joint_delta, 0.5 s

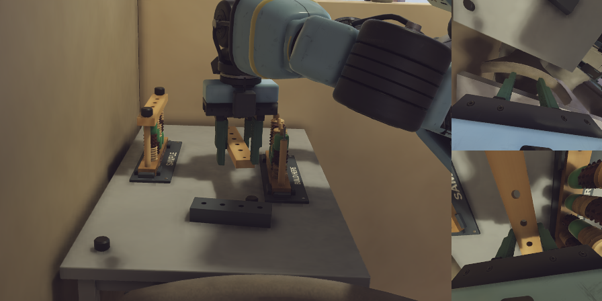R joints 130 16 -107 68 -76 80 -71, 615 -103 94, 0 0 -100, -86 -51 0, 43. L joints -17 117 61 112 111 -92 -14, 445 341 222, 0 0 -100, -86 -52 0, 44. Torso joints 368. Base. Camera 158 1122 504, 35 -88 -31, -93 -38 3

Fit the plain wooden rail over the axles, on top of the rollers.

R603585532636548573610488 B500500500
